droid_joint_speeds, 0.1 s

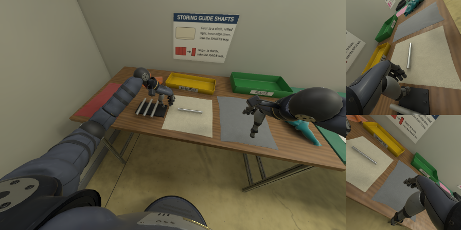R joints 94 65 -86 131 -118 81 -111, 472 -223 1002, 0 0 -100, 100 0 0, 96, tips 15 -12 123, 21 106 124, 4 106 125, -13 107 122, -28 104 102. L joints 50 30 -35 86 67 -81 -26, 606 155 904, 0 0 -100, -53 85 0, 26, tips 15 -26 124, 21 -67 126, 4 -67 126, -12 -68 121, -27 -69 109. Torso joints 655. Base. Head 12 48. Camera 127 17 1365, 65 14 -74, 21 -98 0

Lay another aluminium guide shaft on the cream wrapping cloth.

[0.00, 0.00, 0.00, 0.00, 0.00, 0.00, 0.00, 0.00, 0.000, 0.000, 0.000, 0.000, 0.000, 0.000, 0.000, 0.000, 0.000, 0.000, 0.000, 0.000, 0.000, 0.000, 0.000, 0.09, 0.10, 0.06, -0.31, 0.48, -0.26, -0.91, 0.73, 0.000, 0.000, 0.000, 0.000, 0.000, 0.000, 0.000, 0.000, 0.000, 0.000, 0.000, 0.000, 0.000, 0.000, 0.000, 0.000, 0.000, 0.000, 0.00, 0.00, 0.00]
